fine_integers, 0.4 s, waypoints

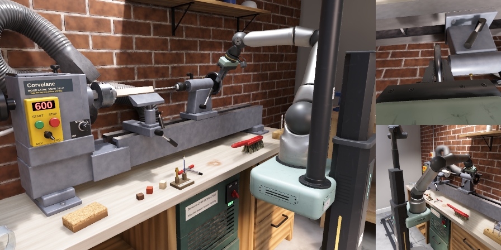R 552 -185 358, 54 -1 -84, 1 100 0, 16. Base. Camera -319 955 451, 68 -70 -23, -72 -69 -1
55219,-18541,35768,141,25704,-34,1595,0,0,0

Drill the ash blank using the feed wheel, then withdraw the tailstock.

55308,-16114,35760,202,25657,-59,0,-2,-103,-30
